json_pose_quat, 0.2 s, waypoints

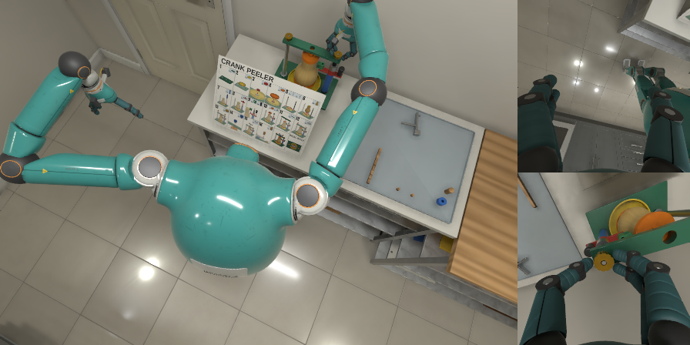R 608 -292 261, 1 0 -100, 52 85 1, 27, tips 0 -24 145, 12 21 146, -12 21 147. L 232 430 277, 0 0 -100, 0 -100 0, 126, tips 0 75 145, 12 -74 147, -12 -74 147. Base. Camera -169 -118 1131, 30 5 -95, 16 -99 0
{"right": {"position": [0.608, -0.292, 0.261], "rotation": [0.002, 0.271, 0.963, 0.003], "gripper": 0.027, "thumb": [0.000, -0.024, 0.145], "index": [0.012, 0.021, 0.146], "middle": [-0.012, 0.021, 0.147]}, "left": {"position": [0.232, 0.430, 0.277], "rotation": [0.000, 1.000, 0.000, 0.000], "gripper": 0.126, "thumb": [0.000, 0.075, 0.145], "index": [0.012, -0.074, 0.147], "middle": [-0.012, -0.074, 0.147]}, "base": [0.000, 0.000, 0.000]}

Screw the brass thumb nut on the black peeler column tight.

{"right": {"position": [0.608, -0.292, 0.259], "rotation": [0.001, 0.052, 0.999, 0.003], "gripper": 0.037, "thumb": [0.000, -0.028, 0.145], "index": [0.012, 0.027, 0.146], "middle": [-0.012, 0.026, 0.147]}, "left": {"rotation": [0.000, 1.000, 0.000, -0.001]}}
